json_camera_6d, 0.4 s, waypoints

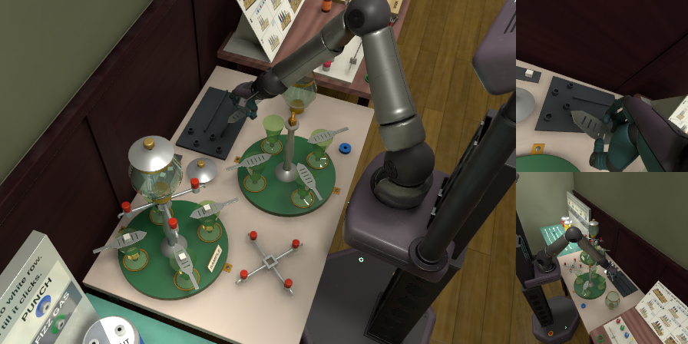R -46 -190 1614, -2 59 81, -70 -59 41, 17, tips 17 24 106, 17 67 108, 6 44 65, -10 41 58, -22 41 53. Base. Camera 1335, 2 -59 -81
{"arm": {"position": [-0.046, -0.190, 1.614], "rotation": [-0.718, 0.554, -0.422, -0.696, -0.590, 0.410], "gripper": 0.017, "thumb": [0.017, 0.024, 0.106], "index": [0.017, 0.067, 0.108], "middle": [0.006, 0.044, 0.065], "ring": [-0.010, 0.041, 0.058], "little": [-0.022, 0.041, 0.053]}, "base": [0.000, 0.000, 0.000]}

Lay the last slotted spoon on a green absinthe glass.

{"arm": {"position": [-0.016, -0.190, 1.596], "rotation": [-0.414, 0.732, -0.541, -0.910, -0.347, 0.227], "gripper": 0.013, "thumb": [0.017, 0.026, 0.105], "index": [0.018, 0.063, 0.105], "middle": [0.006, 0.044, 0.065], "ring": [-0.011, 0.041, 0.058], "little": [-0.021, 0.041, 0.052]}, "base": [0.000, -0.001, 0.000]}
